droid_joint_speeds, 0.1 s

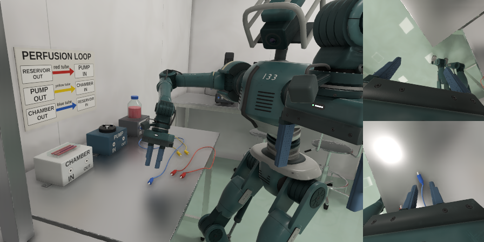R joints 87 42 -105 112 -112 57 -146, 461 -101 63, 28 25 -93, 68 -73 1, 30. L joints -7 116 13 100 116 -91 15, 380 447 294, 0 0 -100, 0 -100 0, 110. Torso joints 379. Base. Camera 684 646 454, -39 -88 -27, -92 39 5

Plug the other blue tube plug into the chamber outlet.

[-0.02, -0.06, 0.01, -0.04, -0.01, 0.00, 0.02, 0.72, 0.00, 0.00, 0.00, 0.00, 0.00, 0.00, 0.00, 0.00, 0.000, 0.000, 0.000, 0.00]
